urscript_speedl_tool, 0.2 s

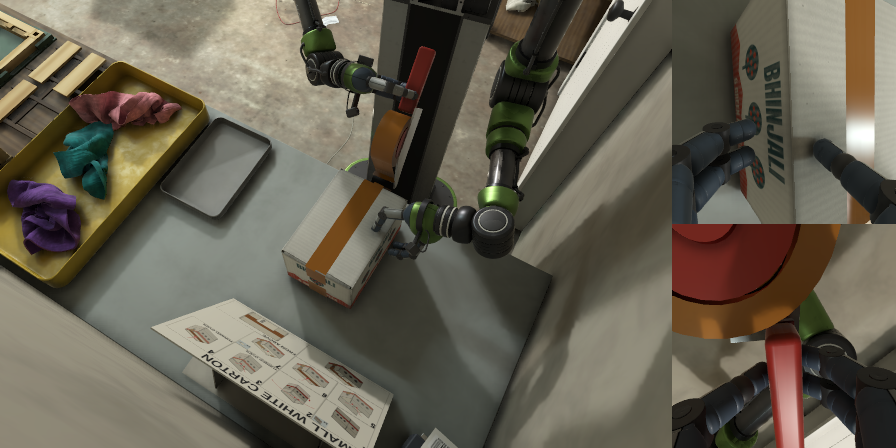R 152 761 665, 91 -3 -42, 29 76 58, 15, tips 0 -16 144, 12 16 147, -12 15 146. L 103 914 409, -57 82 8, -66 -51 56, 44, tips 0 31 145, 12 -30 147, -12 -30 147. Base. Camera 1062, -1 90 44, 100 1 0

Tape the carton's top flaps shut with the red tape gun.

speedl(in_tool([0.007, 0.002, -0.003, 0.06, 0.12, -0.04]), a=5) # right
rq_move(254) # right
set_thumb([0.000, -0.006, 0.005]) # right
set_index([0.000, 0.000, 0.000]) # right
set_middle([0.000, 0.000, 0.000]) # right
speedl(in_tool([0.002, 0.003, 0.003, 0.00, 0.00, 0.00]), a=5) # left
rq_move(197) # left
set_thumb([0.000, 0.000, 0.000]) # left
set_index([0.000, 0.000, 0.000]) # left
set_middle([0.000, 0.000, 0.000]) # left
set_base([0.000, 0.000, 0.00])
